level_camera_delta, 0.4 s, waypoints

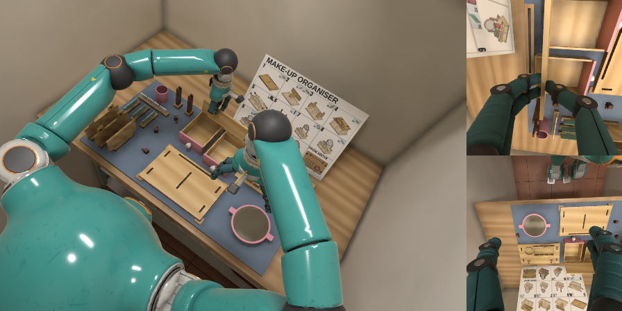R 139 656 324, 0 100 0, -83 0 55, 126, tips 0 -75 146, 12 74 147, -12 74 147. L 97 861 725, 4 100 7, -56 7 -83, 0, tips 0 8 145, 12 -9 146, -12 -9 146. Base. Camera 1020, 15 84 53, 98 -17 0

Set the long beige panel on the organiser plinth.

R500500500 L417518379500500498501t500472482i500522488m500522488 B500500500
